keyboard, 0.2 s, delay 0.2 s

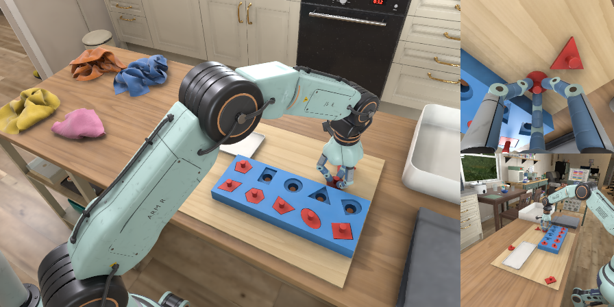R 232 690 559, 0 100 0, 97 0 -24, 18, tips 0 -17 147, 14 9 147, -15 9 147. Base. Camera 1526, -6 71 70, 100 8 0

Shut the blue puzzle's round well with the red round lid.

> x18 thumb 0 2 0 index -1 -1 0 middle 1 -1 0
